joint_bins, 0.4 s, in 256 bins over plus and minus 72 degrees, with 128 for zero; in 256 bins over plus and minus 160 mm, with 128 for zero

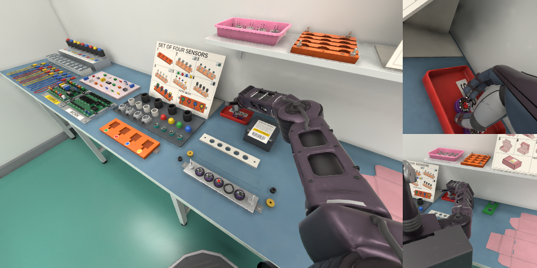R joints 87 31 -117 40 85 -32 38, 708 -320 25, 8 -2 -100, 96 -25 9, 33, tips 12 17 105, 20 62 106, 5 62 106, -8 35 51, -19 34 46. Torso joints 596. Base. Head -12 46. Camera 131 -19 518, 68 -14 -72, -21 -98 0

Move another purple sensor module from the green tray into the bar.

151 146 117 170 106 114 165 101 128 128 128 128 128 128 128 128 128 128 128 129 129 127 129 129 128 128 128 128 128
